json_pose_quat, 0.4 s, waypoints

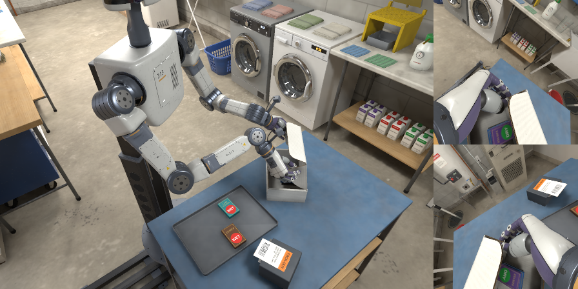R 623 22 988, 65 50 -57, 34 -87 -36, 0, tips 15 38 124, 22 51 125, 4 56 125, -13 57 121, -28 50 110. L 564 237 989, 82 -9 -57, 15 -92 36, 0, tips 15 -38 124, 20 -51 123, 5 -55 125, -12 -55 121, -28 -50 109. Base. Camera 651 -788 1860, -30 67 -68, 93 36 -5
{"right": {"position": [0.623, 0.022, 0.988], "rotation": [0.241, -0.883, -0.088, -0.393], "gripper": 0.000, "thumb": [0.015, 0.038, 0.124], "index": [0.022, 0.051, 0.125], "middle": [0.004, 0.056, 0.125], "ring": [-0.013, 0.057, 0.121], "little": [-0.028, 0.050, 0.110]}, "left": {"position": [0.564, 0.237, 0.989], "rotation": [0.128, 0.873, 0.154, 0.444], "gripper": 0.000, "thumb": [0.015, -0.038, 0.124], "index": [0.020, -0.051, 0.123], "middle": [0.005, -0.055, 0.125], "ring": [-0.012, -0.055, 0.121], "little": [-0.028, -0.050, 0.109]}, "base": [0.000, 0.000, 0.000]}

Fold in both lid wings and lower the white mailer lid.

{"right": {"position": [0.587, 0.019, 0.947], "rotation": [0.236, -0.825, -0.198, -0.474], "thumb": [0.019, 0.063, 0.114], "index": [0.020, 0.039, 0.120], "middle": [0.004, 0.047, 0.122], "ring": [-0.012, 0.054, 0.120]}, "left": {"position": [0.530, 0.224, 0.947], "rotation": [0.102, 0.847, 0.033, 0.520], "thumb": [0.018, -0.063, 0.113], "index": [0.020, -0.043, 0.120], "middle": [0.005, -0.043, 0.121], "ring": [-0.013, -0.052, 0.120]}}
